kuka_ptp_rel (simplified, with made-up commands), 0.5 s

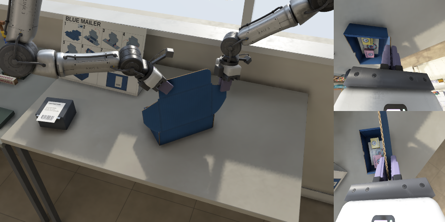R joints 24 24 -101 114 23 -46 -18, 111 69 1043, -15 63 -76, 91 39 14, 12. L joints 1 62 -100 117 -23 -53 41, 28 288 968, 19 -9 -98, 91 39 14, 3. Torso joints 693. Base. Camera 1008 74 1778, -73 0 -69, 1 100 -2

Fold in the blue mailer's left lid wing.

R: PTP_REL {A1 -6.27, A2 2.22, A3 1.47, A4 0.48, A5 -16.79, A6 3.50, A7 -0.95}
R: GRIP(0.0)
L: PTP_REL {A1 -0.02, A2 0.08, A3 -0.02, A4 0.03, A5 -0.04, A6 0.01, A7 0.03}
L: GRIP(0.0)
